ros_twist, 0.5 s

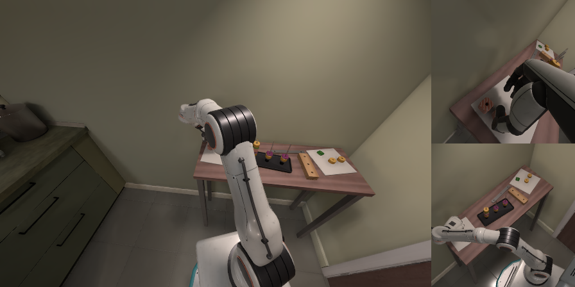R 699 5 59, 15 -1 -99, -2 -100 1, 24, tips 24 35 155, 24 98 156, 9 62 105, -14 57 94, -31 55 84. Base. Camera 23 140 682, 71 -15 -69, -21 -98 0

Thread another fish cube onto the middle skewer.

twist: {linear: {x: 0.052, y: 0.030, z: -0.039}, angular: {x: -0.01, y: -0.03, z: -0.16}}
gripper: {position: 0.024}
thumb: {thumb_x: 0.000, thumb_y: 0.000, thumb_z: 0.000}
index: {index_x: 0.000, index_y: 0.000, index_z: 0.000}
middle: {middle_x: 0.000, middle_y: 0.000, middle_z: 0.000}
ring: {ring_x: 0.000, ring_y: 0.000, ring_z: 0.000}
little: {little_x: 0.000, little_y: 0.000, little_z: 0.000}
cmd_vel: {linear: {x: 0.000, y: 0.000}, angular: {z: 0.000}}
